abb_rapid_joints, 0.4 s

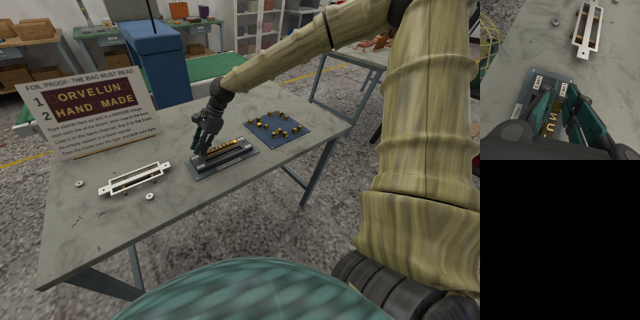R joints 133 34 37 112 -27 -42 -72, 664 -66 79, -10 50 -86, 98 20 0, 19. Torso joints 512. Base. Camera 126 -29 542, 65 -25 -72, -36 -93 0
MoveAbsJ [133.0,33.8,37.3,112.0,-27.1,-41.7,-71.8], vmax, fine, tool0;
g_MoveTo 19.0;
Set_torso [512.5];
Set_base [0.0,0.0,0.0];

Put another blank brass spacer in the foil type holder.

MoveAbsJ [132.2,33.6,37.0,112.1,-27.4,-40.7,-72.0], vmax, fine, tool0;
g_MoveTo 0.2;
